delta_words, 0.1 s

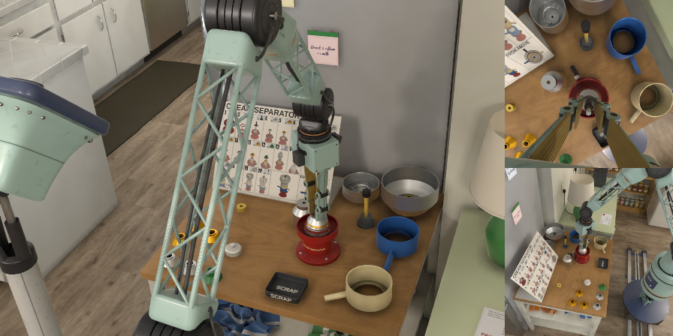R 93 1094 1469, 0 100 0, 44 0 -90, 29. Base. Camera 1992, -4 54 84, 100 8 0

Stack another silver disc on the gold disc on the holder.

R down 1 tipaway 0 open 13 B500500500
